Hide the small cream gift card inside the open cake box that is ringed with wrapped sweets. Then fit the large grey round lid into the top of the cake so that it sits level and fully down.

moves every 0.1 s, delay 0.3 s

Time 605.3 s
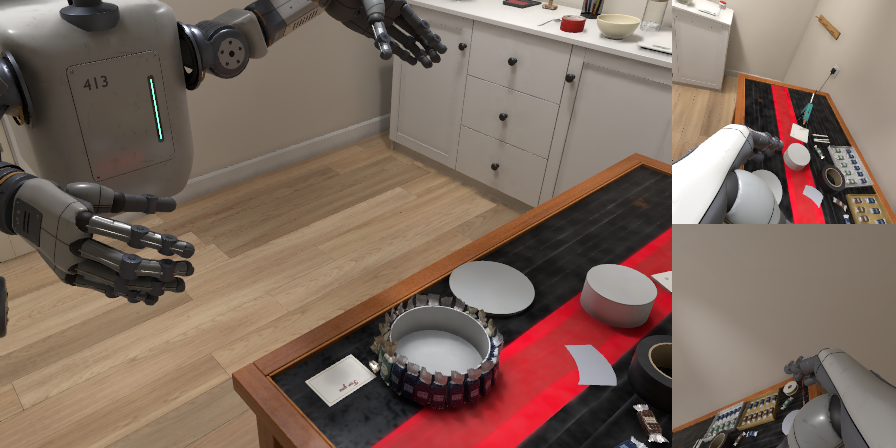C532 R463575366590532531536489407096t515488623i521606624m504606625r487607622l472604602e385623393 L528557455550556434429483432096t515512623i521394624m504394625r487393622l472396602e504546530

hold
R500502500 L500502500
R500506500e500506500 L500506500e500506500
R500512500e501513499 L500513500e500513500
R500518500e500519499 L500518500e500518500
R500523500e499522502 L500523500e500522500
R500526500e498524504 L500526500e501524500
R500524500e499523502 L500524500e501523500
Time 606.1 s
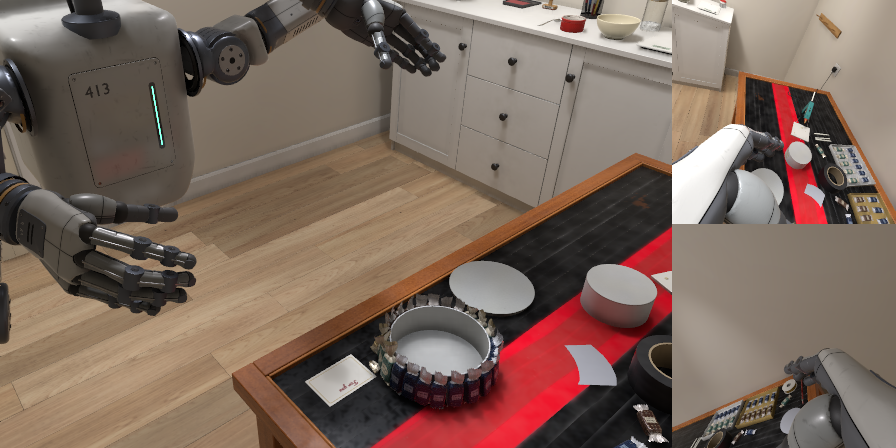C532 R463579367590532531536489407096t515488623i521606624m504606625r487607622l472604602e385626394 L528562455550556434429483432096t515512623i521394624m504394625r487393622l472396602e504549530

R500522500e499521501 L500522500e500521500
R500520500e500520500 L500520500e500520500
R500520500e500520500 L500519500e500520500
R500520500e500520500 L500520500e500521500
R500519500e501519499 L500519500e500519500
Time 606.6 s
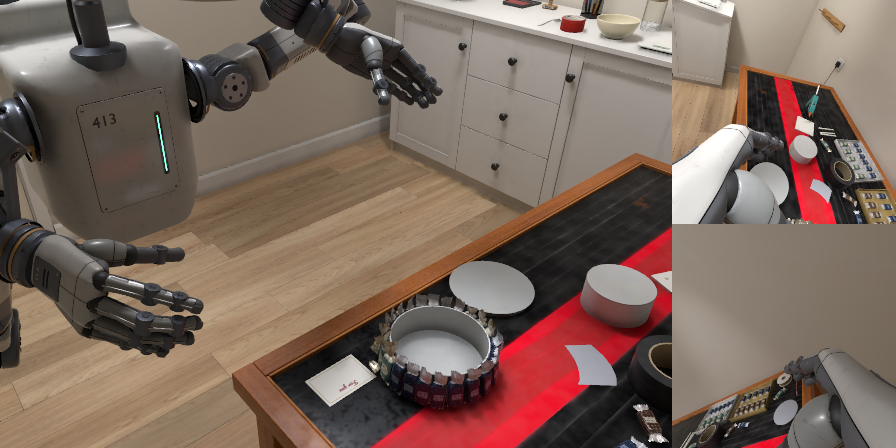C532 R463592367590532531536490407096t515488623i521606624m504606625r487607622l472604602e384638395 L528574455550556434429483432096t515512623i521394624m504394625r487393622l472396602e505562530

R500519500e501519499 L500519500e500519500
R500519500e500519499 L500519500e500519500
R500520500e500520500 L500520500e500520500
R500520500e500520500 L500520500e500520500
R500519500e500520499 L500519500e500520500
